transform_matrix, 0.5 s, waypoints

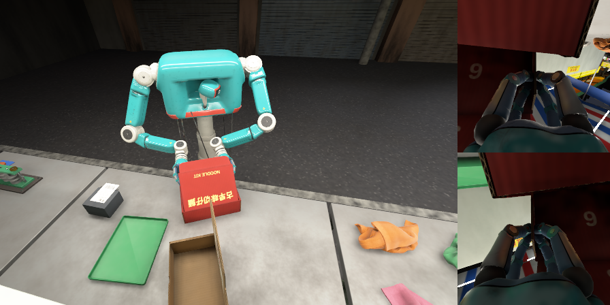R 448 -163 922, 98 -3 -19, 17 61 77, 3, tips 0 -9 124, 6 0 123, 0 8 122, -8 0 123. L 445 70 915, 97 14 -19, -24 59 -77, 3, tips 0 9 122, 6 0 122, 0 -8 123, -8 0 123. Base. Camera 1136 -76 1619, -77 15 -62, 20 98 -1
right matrix: -0.092 0.171 0.981 0.448 0.790 0.612 -0.033 -0.163 -0.606 0.772 -0.191 0.922; gripper: 0.003; thumb: 0.000 -0.009 0.124; index: 0.006 0.000 0.123; middle: 0.000 0.008 0.122; ring: -0.008 0.000 0.123
left matrix: -0.008 -0.235 0.972 0.445 -0.794 0.593 0.137 0.070 -0.609 -0.770 -0.191 0.915; gripper: 0.003; thumb: 0.000 0.009 0.122; index: 0.006 0.000 0.122; middle: 0.000 -0.008 0.123; ring: -0.008 0.000 0.123
base: 0.000 0.000 0.000

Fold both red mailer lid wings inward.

right matrix: -0.092 0.171 0.981 0.449 0.791 0.611 -0.032 -0.163 -0.605 0.773 -0.191 0.922; gripper: 0.000; thumb: 0.001 0.003 0.117; index: -0.011 -0.003 0.112; middle: 0.002 -0.001 0.118; ring: 0.004 -0.004 0.116
left matrix: -0.009 -0.240 0.971 0.443 -0.793 0.593 0.139 0.073 -0.609 -0.769 -0.195 0.914; gripper: 0.013; thumb: 0.000 0.014 0.123; index: 0.012 0.000 0.123; middle: 0.000 -0.013 0.124; ring: -0.014 0.000 0.124
